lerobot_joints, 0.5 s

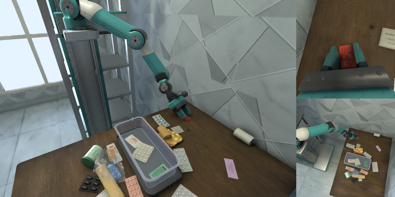R joints -51 109 46 27 -19 -148, 703 294 22, 75 23 -62, 29 -96 0, 37. Torso joints 904. Camera 1190 -208 529, -75 41 -51, 49 87 -1
{"j1.pos": -50.7, "j2.pos": 108.9, "j3.pos": 45.6, "j4.pos": 27.3, "j5.pos": -18.6, "j6.pos": -148.1, "grip.pos": 39, "t1.pos": 903.7}

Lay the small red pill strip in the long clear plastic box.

{"j1.pos": -50.7, "j2.pos": 108.2, "j3.pos": 46.6, "j4.pos": 27.5, "j5.pos": -18.4, "j6.pos": -147.9, "grip.pos": 35, "t1.pos": 903.7}
